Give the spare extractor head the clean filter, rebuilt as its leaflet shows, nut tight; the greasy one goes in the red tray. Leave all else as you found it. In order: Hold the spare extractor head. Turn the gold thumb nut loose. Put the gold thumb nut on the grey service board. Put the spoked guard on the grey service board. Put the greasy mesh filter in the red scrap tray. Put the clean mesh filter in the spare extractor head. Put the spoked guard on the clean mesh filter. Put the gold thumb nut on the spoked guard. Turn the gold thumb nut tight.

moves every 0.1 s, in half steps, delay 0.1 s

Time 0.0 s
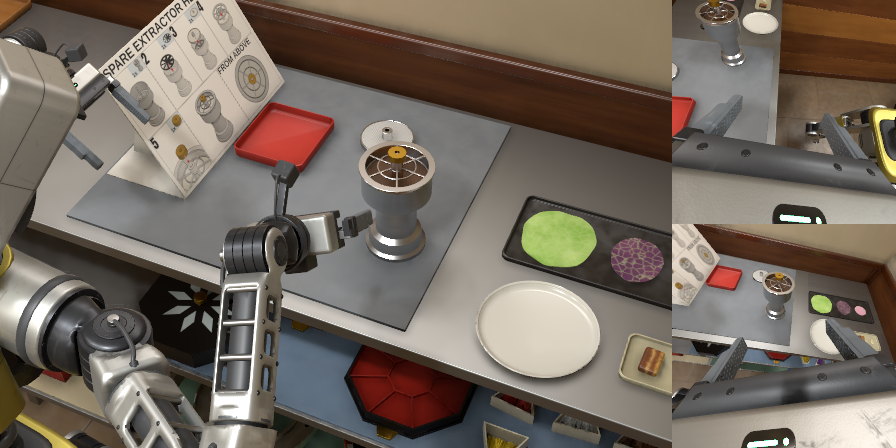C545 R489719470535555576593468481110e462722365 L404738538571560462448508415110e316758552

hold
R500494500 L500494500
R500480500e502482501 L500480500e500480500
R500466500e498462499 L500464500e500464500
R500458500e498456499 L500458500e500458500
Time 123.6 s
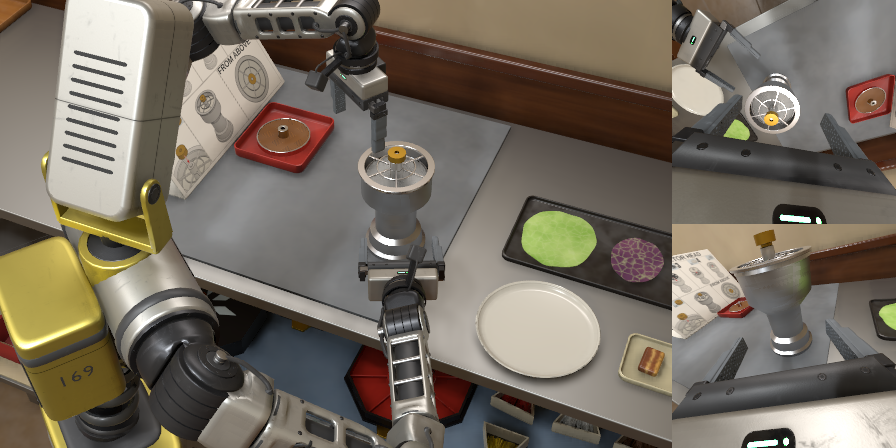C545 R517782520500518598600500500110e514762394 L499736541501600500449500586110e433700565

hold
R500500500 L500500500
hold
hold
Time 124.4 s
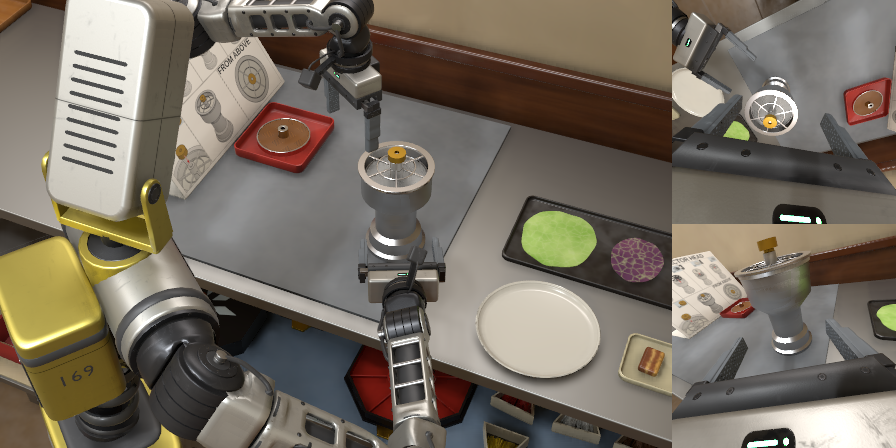C545 R517781519500517598600500500110e514761393 L498736540500600500449500586110e433700565

hold
hold
hold
hold
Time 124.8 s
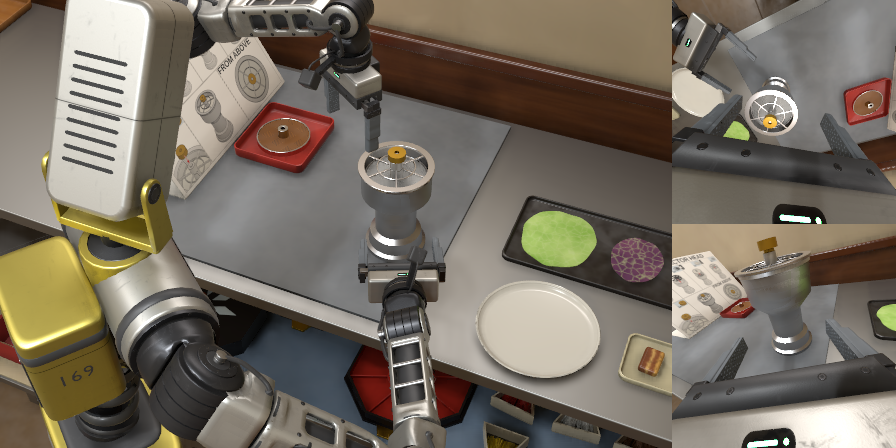C545 R517781519500517598600500500110e514761393 L498736540500600500449500586110e433700565

done
